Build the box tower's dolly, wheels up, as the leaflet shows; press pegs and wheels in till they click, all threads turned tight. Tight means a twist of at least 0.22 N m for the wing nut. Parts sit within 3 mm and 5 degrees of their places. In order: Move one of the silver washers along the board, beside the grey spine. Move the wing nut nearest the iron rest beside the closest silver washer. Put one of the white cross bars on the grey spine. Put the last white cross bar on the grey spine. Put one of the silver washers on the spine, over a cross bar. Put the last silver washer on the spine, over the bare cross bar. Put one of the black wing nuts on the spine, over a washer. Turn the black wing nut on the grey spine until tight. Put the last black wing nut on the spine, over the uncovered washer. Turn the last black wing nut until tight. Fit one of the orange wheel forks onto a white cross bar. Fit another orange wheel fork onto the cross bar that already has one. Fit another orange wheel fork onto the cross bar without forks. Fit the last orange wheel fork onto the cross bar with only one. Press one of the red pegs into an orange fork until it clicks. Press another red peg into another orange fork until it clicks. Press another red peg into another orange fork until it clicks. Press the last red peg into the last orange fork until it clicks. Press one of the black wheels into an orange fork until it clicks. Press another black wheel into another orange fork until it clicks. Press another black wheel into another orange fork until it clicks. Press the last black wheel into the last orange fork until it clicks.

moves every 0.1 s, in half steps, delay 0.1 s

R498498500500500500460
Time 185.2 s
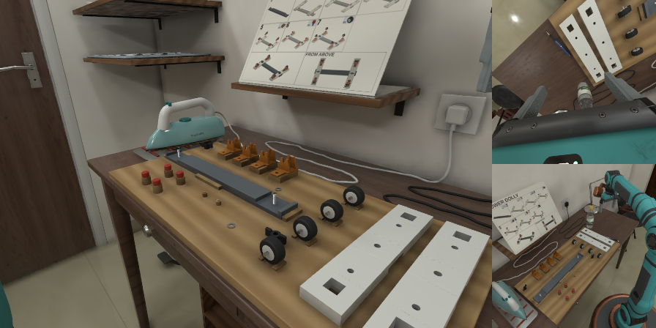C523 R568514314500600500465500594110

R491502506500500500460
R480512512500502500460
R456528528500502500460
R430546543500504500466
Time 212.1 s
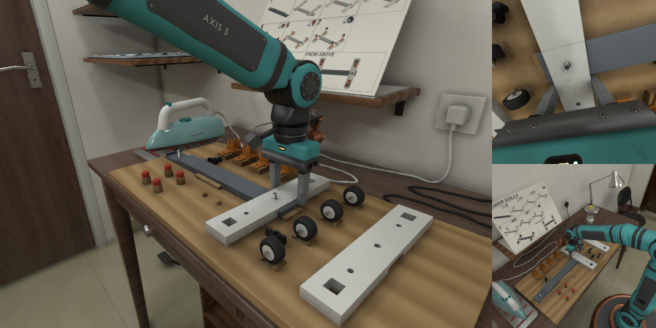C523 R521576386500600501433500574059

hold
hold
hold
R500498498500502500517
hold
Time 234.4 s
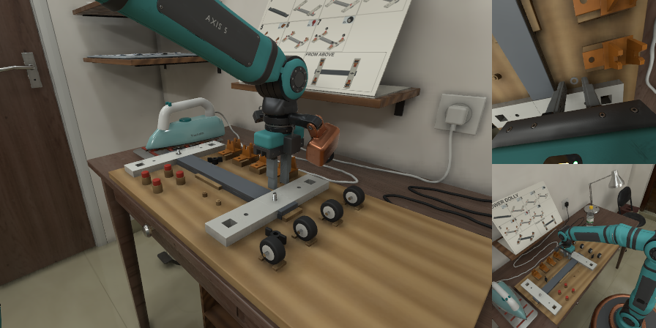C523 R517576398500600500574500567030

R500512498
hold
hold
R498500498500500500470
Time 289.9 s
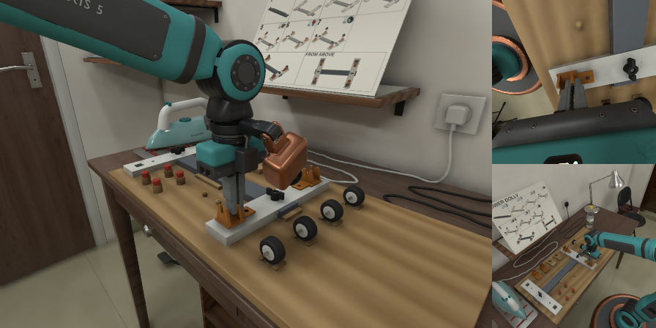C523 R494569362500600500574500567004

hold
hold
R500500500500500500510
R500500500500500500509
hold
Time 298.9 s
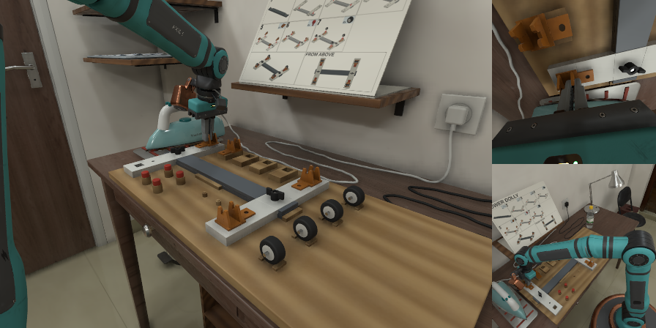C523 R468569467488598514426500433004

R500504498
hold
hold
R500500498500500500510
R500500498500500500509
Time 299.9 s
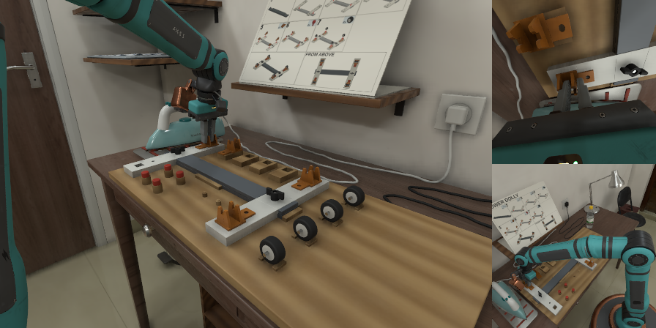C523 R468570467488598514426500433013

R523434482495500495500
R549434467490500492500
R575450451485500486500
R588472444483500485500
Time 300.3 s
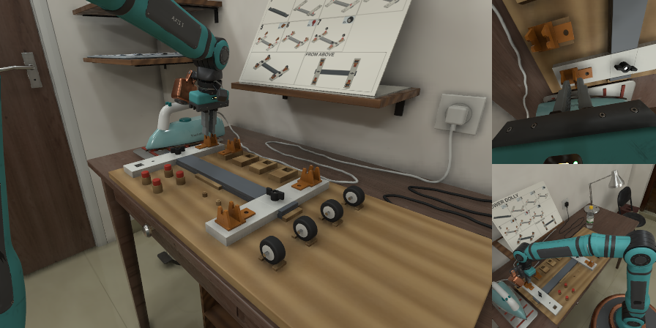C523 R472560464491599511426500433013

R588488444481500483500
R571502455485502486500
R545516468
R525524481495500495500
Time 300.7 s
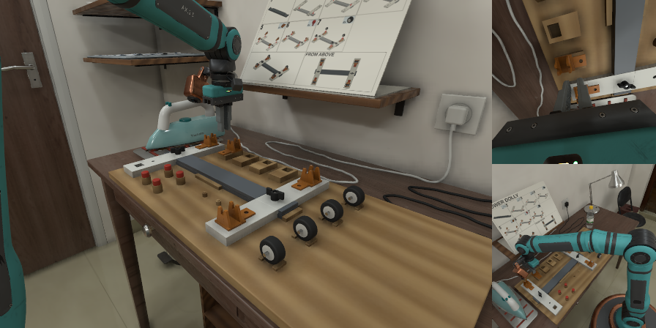C523 R484559457498600503426500433013

R510522490
R503514495498500498500
hold
hold
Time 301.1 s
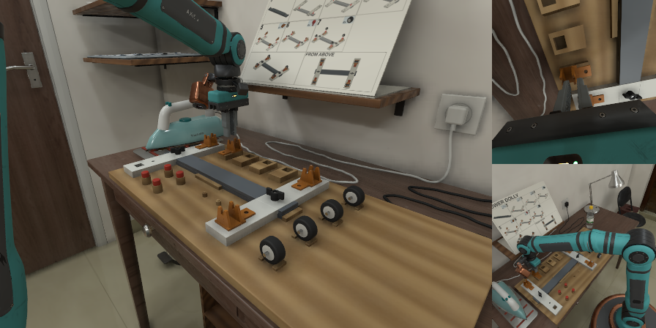C523 R487562455500600501426500433013

hold
hold
R498510498
R498524498
R500534498
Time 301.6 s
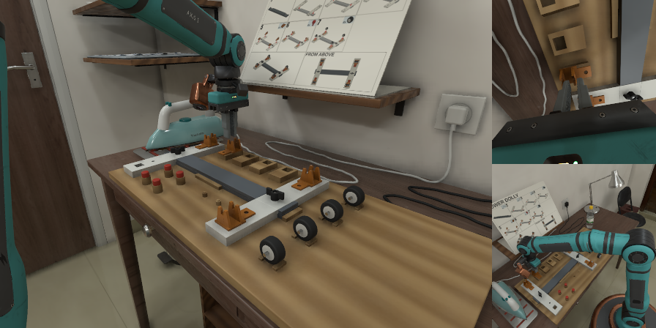C523 R487563455500600500426500433013

R500536498
R500528498
R500520498
hold
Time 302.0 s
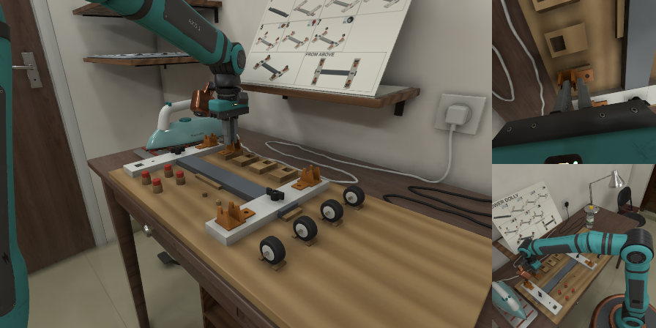C523 R487568455500600500426500433013

R500504498500500500487
hold
hold
hold
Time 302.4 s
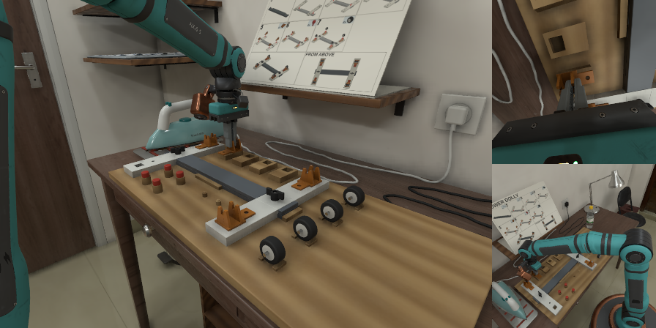C523 R487570455500600500426500433004

R498494498
R498480498
R497462496500502500500
R491440493500512500500
R480426489500528500500
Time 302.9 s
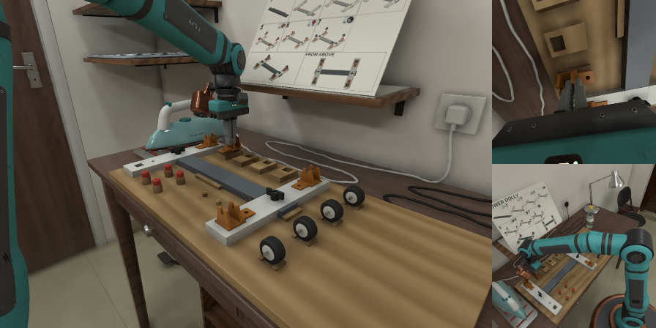C523 R487566455500600500425500434004

R465434484500552500500
R449454476500576500500
R438478472500596500500
R429492468500608500500
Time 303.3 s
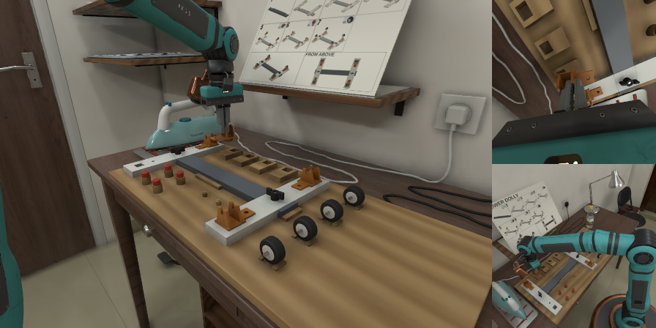C523 R482558453500600500410500457004

R425496466500614500500
R423500467500616500500
R423498467502618500500
R423500467500618500500
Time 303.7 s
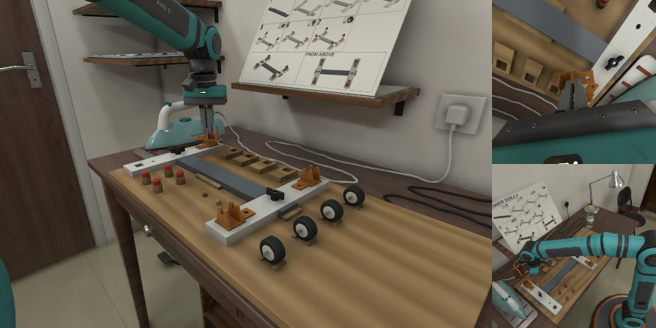C523 R470558448500600500401500516004

R423498467500618500500
R423500467500618500500
R423498465500618500500
R423500465500620500500
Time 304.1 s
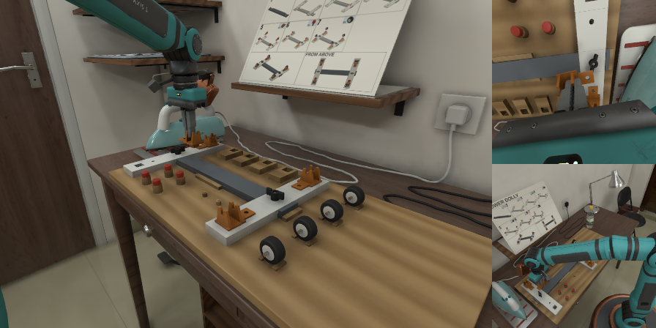C523 R459559443500600500430500572004

R423498465500620500500
R423500467500620500500
R423500467500620500500
R423500467500618500500
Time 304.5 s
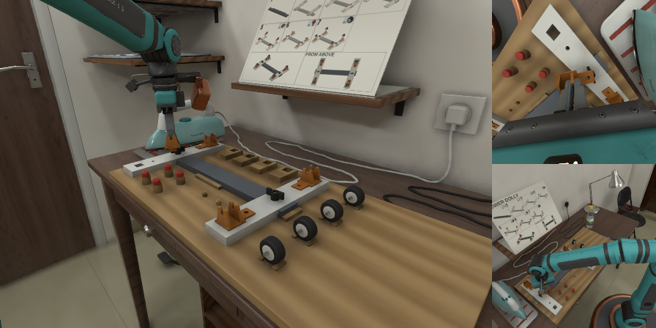C523 R447559438500600500487500599004

R423500467500618500500
R425500466500614500500
R434504471500602502500
R447512475500584502500
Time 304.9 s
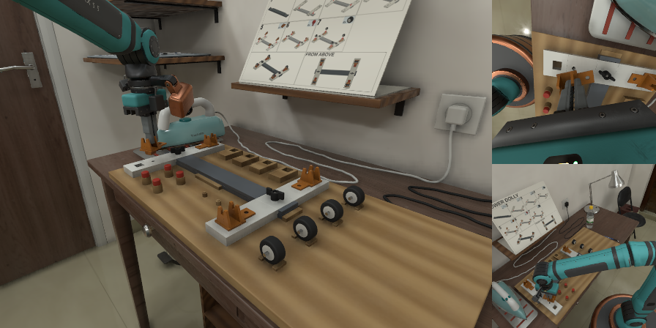C523 R434559433501600500553499585004

R464522482500558502500
R478530490500534500500
R489528494
R495520497
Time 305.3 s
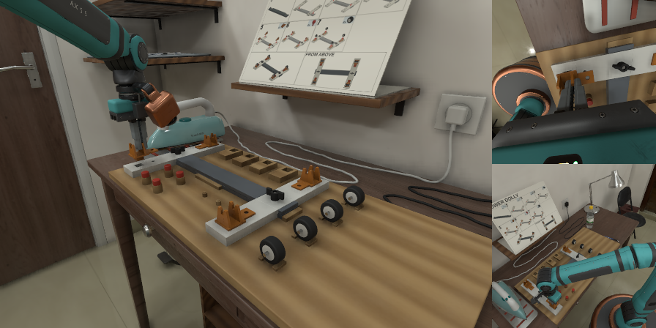C523 R429564431500600500573500569004

hold
hold
R500500498
hold
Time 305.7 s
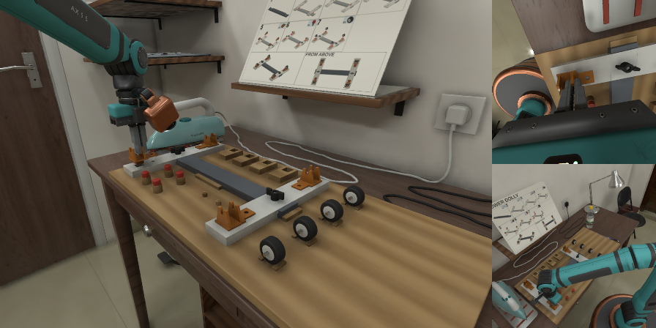C523 R429565431500600500573500568004

hold
R500500498
R500504498
R500508498
R498510498
R497512496
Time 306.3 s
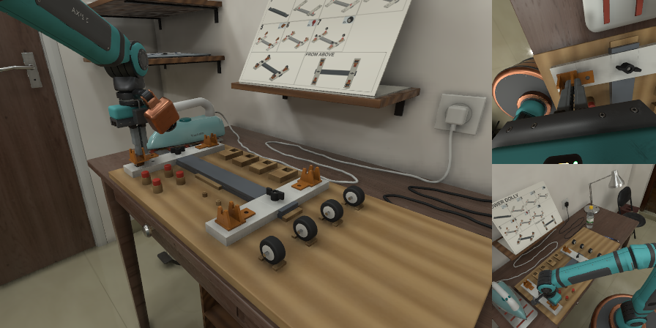C523 R429566431500600500573500568004

R497512496
R500512498
R500512498500502500500
R500508498
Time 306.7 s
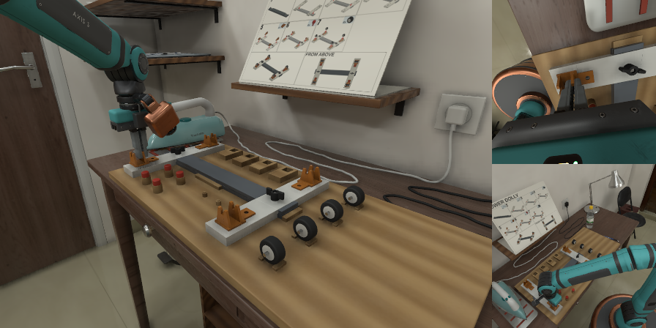C523 R429569431500600500573500568004

R500504498
R500500498500500500500
hold
hold
R500498498
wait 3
R500498498500500500510
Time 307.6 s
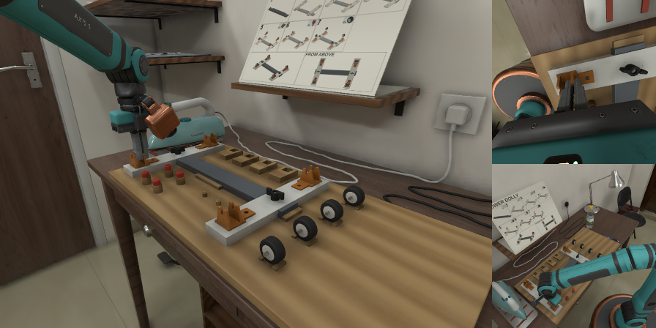C523 R429569431500600500574500568004

R498498498500500500509
hold
hold
R500496498
R500484498
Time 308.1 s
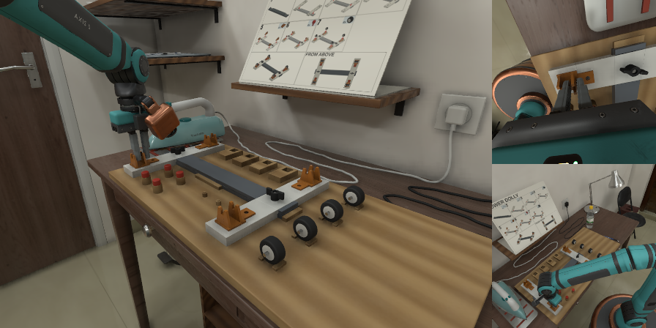C523 R429569431500600500574500568013

R499468496
R504446485
R511430470500500500519
R522444441
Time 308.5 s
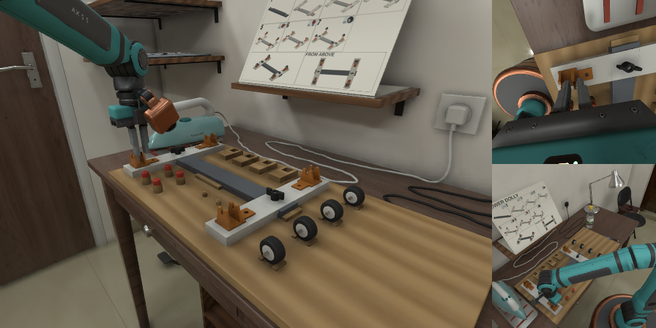C523 R430563430500600500574500568026

R532472415
R535502400
R537520400500502500500
R529530422
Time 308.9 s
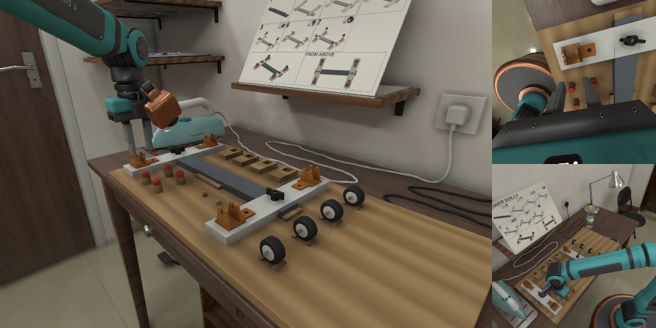C523 R435561417500600500574500567032

R519536448
R509532472
R504526487
hold
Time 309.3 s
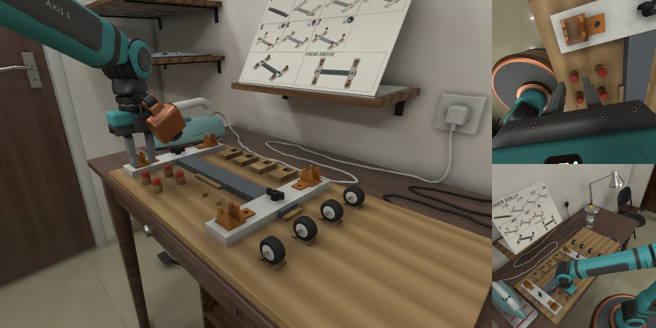C523 R437566410500600500574500567032

hold
hold
hold
R498508498
R498518498
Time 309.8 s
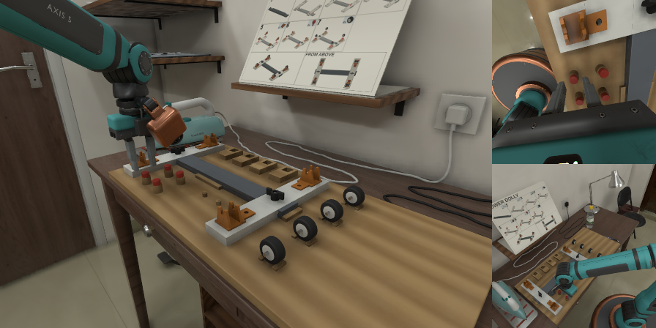C523 R438567410500600500574500567032

R498526498
R500526498
R500520498
R500514498
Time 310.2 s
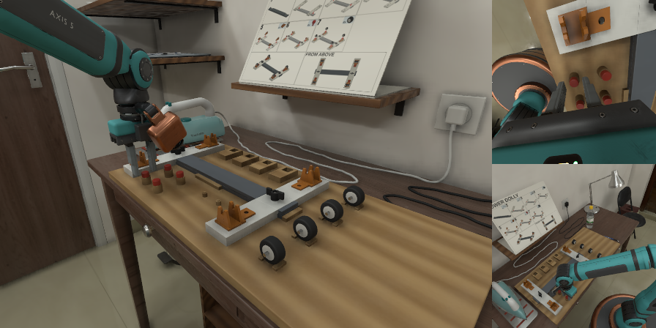C523 R438571410500600500574500567032

hold
hold
hold
R498498498500500500468
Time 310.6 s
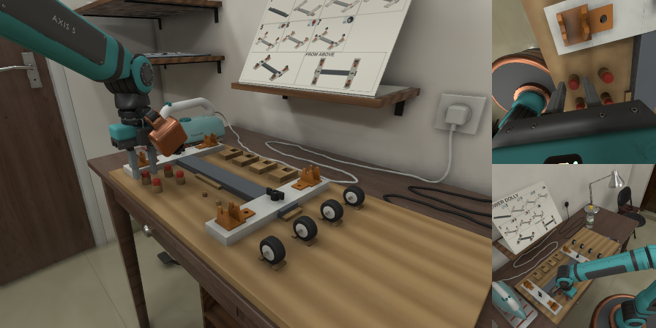C523 R438573410500600500574500567032

hold
hold
hold
R500494498
R500480498
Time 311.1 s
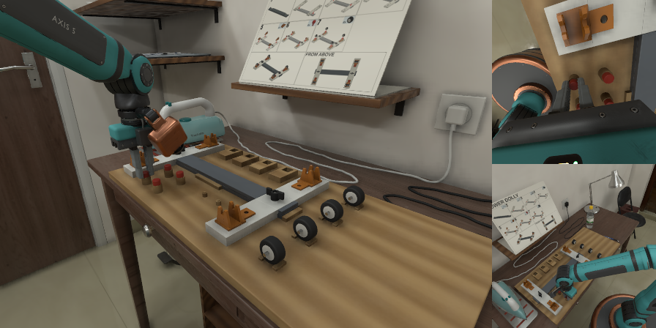C523 R437573410500600500574500567016

R500462500
R498432502
R498410513
R494410536
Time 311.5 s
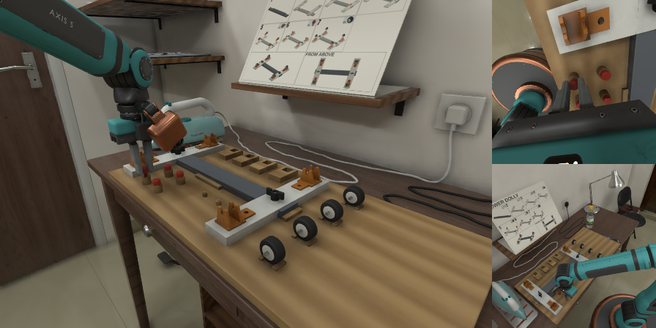C523 R438568410500600500574500567016

R489428567500498500500
R486458596
R483486615
R483518611
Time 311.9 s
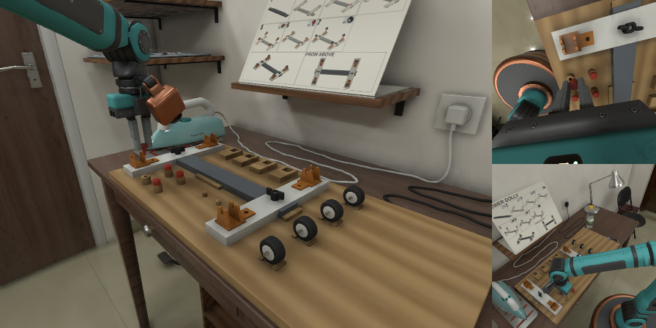C523 R436556421500600500574500567016

R486542594
R490554561
R494552534
R498538513
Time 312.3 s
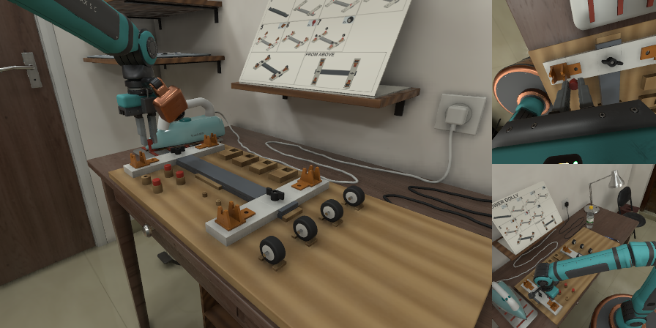C523 R435561434500600499574501568016

R498524502
R500512500
hold
hold
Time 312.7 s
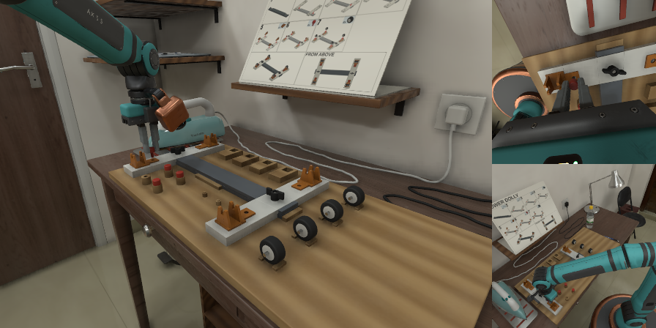C523 R434566436500600500574500568016

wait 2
R497500496
R499502496500500498500
R500506498
R500508498
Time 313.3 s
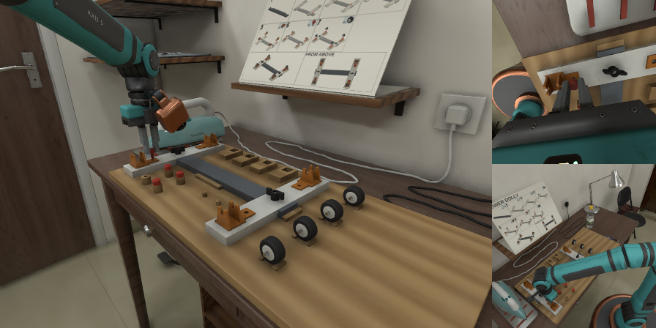C523 R434567436500600500574500567016

R500510498
R500510498
R500510498
R498510498
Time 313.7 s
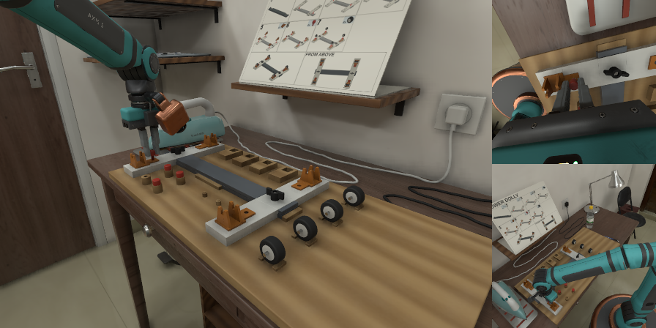C523 R434569436501600500574500568016

hold
R500498498
R500496498
hold
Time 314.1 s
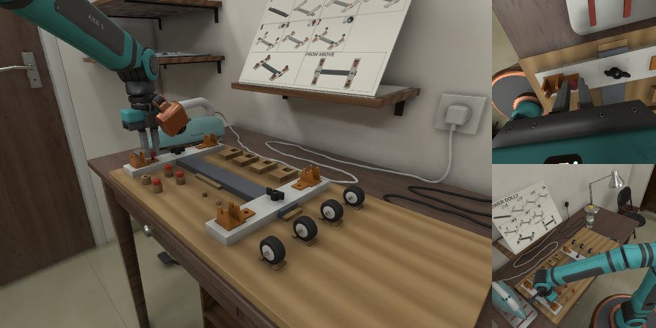C523 R434569436501600500574500567016

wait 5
R500492498
R500494498
R500496498
R499500496
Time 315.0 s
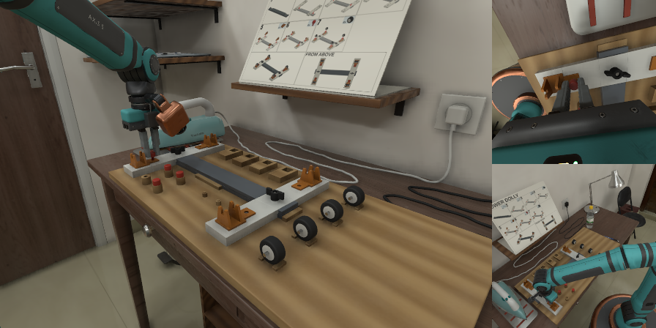C523 R434569436501600500574500568016

R500506498
hold
hold
hold
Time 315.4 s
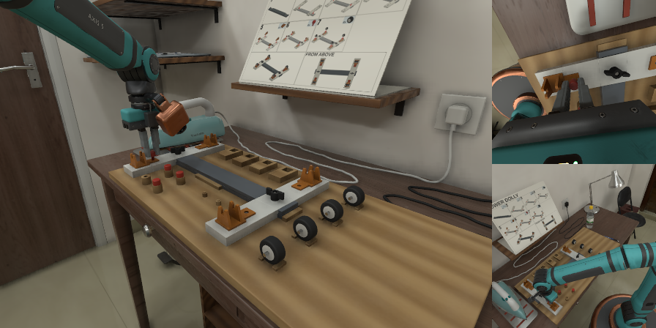C523 R434569436501600500574500568016

hold
R498502498500498498500
R498500498498498498500
R498498498497500496500
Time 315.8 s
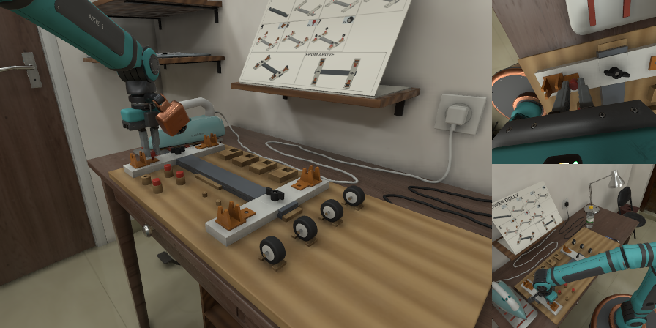C523 R434569436501600499574500568016

hold
R497498496
hold
hold
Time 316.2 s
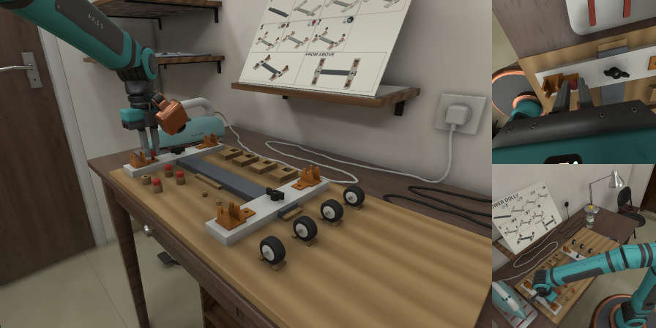C523 R434569436502600498574499568016

R499498496
hold
R502500498
R500500500
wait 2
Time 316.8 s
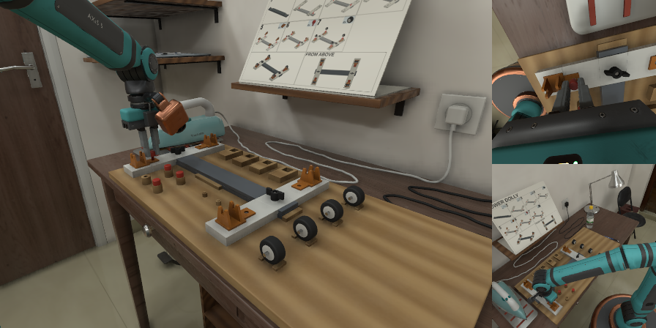C523 R434569436502600498574500568016

R500502498
R498504498
R497506496
hold
hold
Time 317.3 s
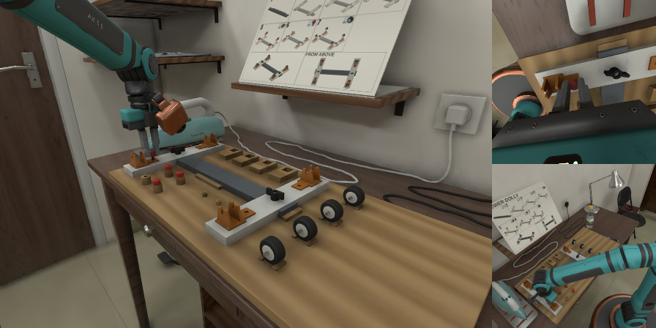C523 R434569436502600498574499568016

hold
R500502498
R500500498
R500498498500500502500
R499494496
R499494496502500502500
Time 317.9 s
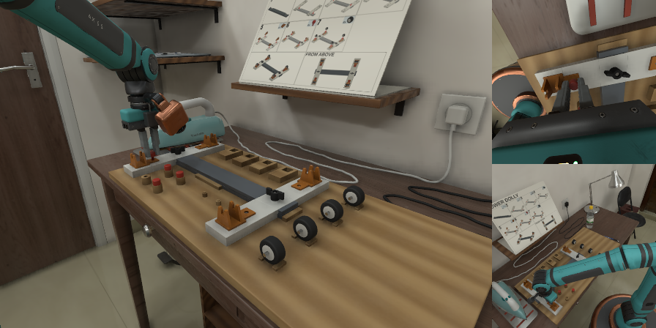C523 R434569436502600498574500568016

R499496496
R500502498
R500504498
R500506498
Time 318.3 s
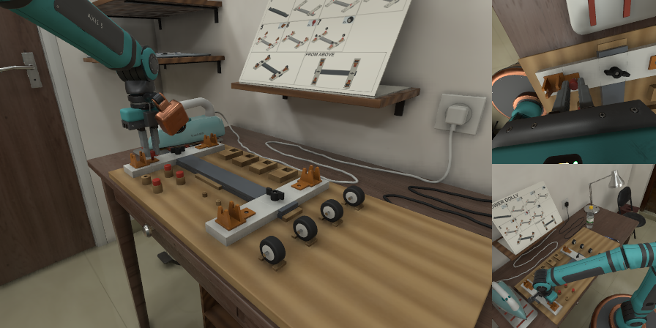C523 R434569436501600499574500568016

hold
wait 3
R500502500
R500500500
R500498502498500498500
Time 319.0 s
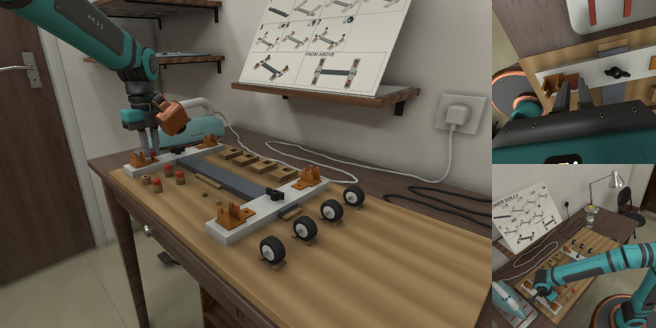C523 R434569436501600499574500568016

R498498502
R496498501
R495498497
R497498492
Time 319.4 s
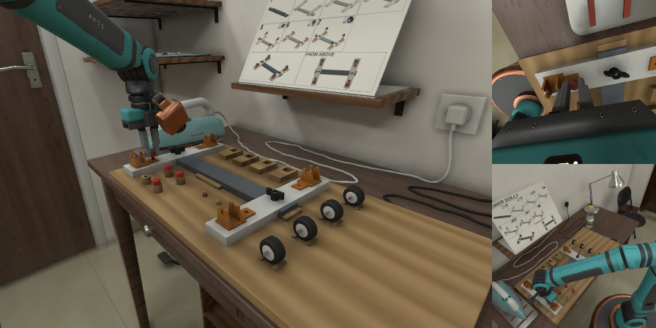C523 R434569436502600498574500568016

R499500492
R501500494
R503500495
R504500499
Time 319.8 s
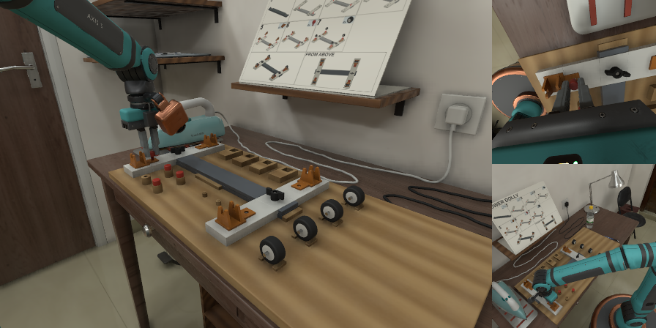C523 R434569436502600498574500568016

hold
R500502500
hold
R498504498
R498506498
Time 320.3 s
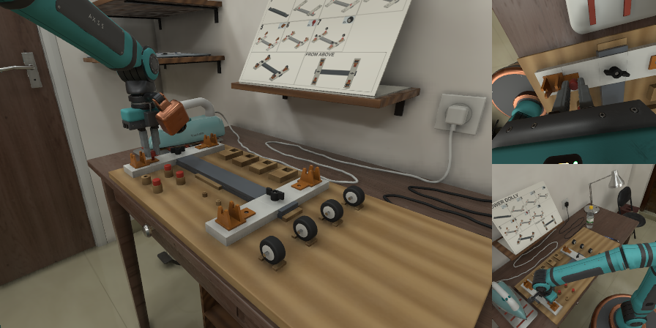C523 R435569436502600498574500568016

hold
R498504498
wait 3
R500500498
R499498496
R499494496
R499494496502500502500
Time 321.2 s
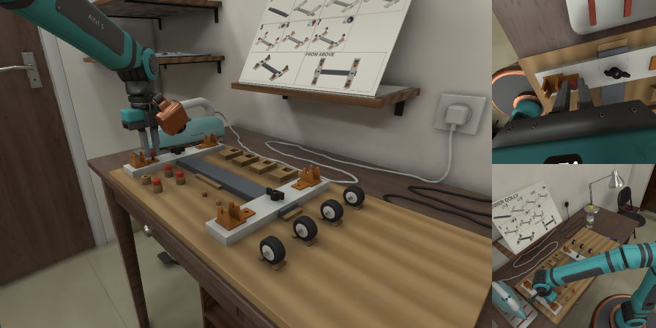C523 R434569436502600498574500568016

hold
R498500498
R498504498
R498506498
